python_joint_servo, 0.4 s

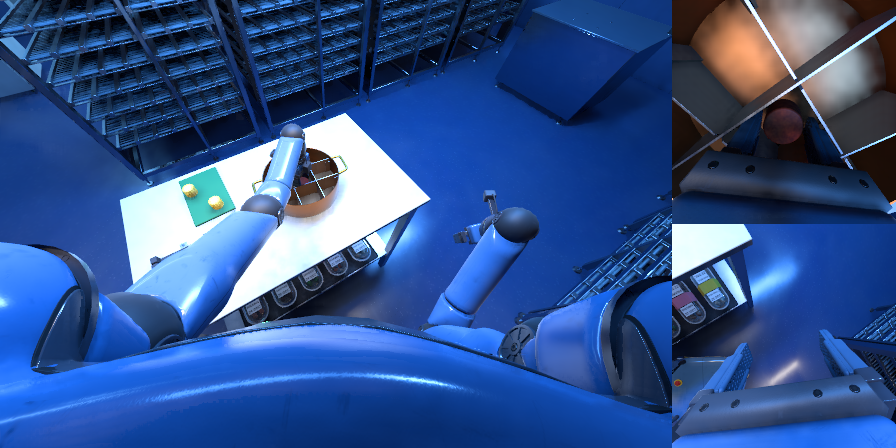R joints 29 1 133 0 -110 137, 425 -404 143, 37 -20 -91, 18 -94 29, 94. L joints -4 48 43 0 -91 -104, 688 174 38, -1 0 -100, 95 -31 -1, 58. Torso joints 697. Base. Camera 96 3 755, 49 3 -87, 5 -100 0
right.servo_j([0.499, 0.024, 2.325, -0.001, -1.911, 2.399])
right.gripper.move(0.094)
left.servo_j([-0.069, 0.831, 0.758, -0.001, -1.594, -1.821])
left.gripper.move(0.058)
torso.move(0.697)
base.move(0.000, 0.000, 0.000)

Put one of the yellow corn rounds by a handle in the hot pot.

left.servo_j([-0.065, 0.824, 0.962, -0.001, -1.791, -1.826])
base.move(0.000, 0.000, 0.001)
